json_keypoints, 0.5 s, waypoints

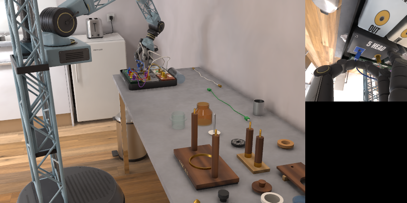R 633 401 91, -54 -2 -84, 11 -99 -5, 0, tips 0 -12 159, 30 97 175, 0 6 162, -30 98 175. Base. Camera -250 -1659 599, 41 85 -33, 90 -44 -3
{"arm": {"points": [697.8, 402.7, 191.5, 631.5, 410.5, 91.3, 633.8, 390.7, 90.3], "thumb": [0.0, -12.0, 158.9], "index": [30.3, 97.2, 175.3], "middle": [0.0, 6.1, 161.6], "ring": [-30.3, 98.0, 175.0]}, "base": [0.0, 0.0, 0.000]}

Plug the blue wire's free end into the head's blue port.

{"arm": {"points": [696.8, 404.1, 191.3, 633.8, 406.9, 88.7, 636.1, 387.0, 88.7], "thumb": [0.0, -6.4, 156.1], "index": [30.3, 97.5, 175.2], "middle": [0.0, -3.4, 156.0], "ring": [-30.3, 97.1, 175.1]}, "base": [0.1, 0.0, 0.000]}
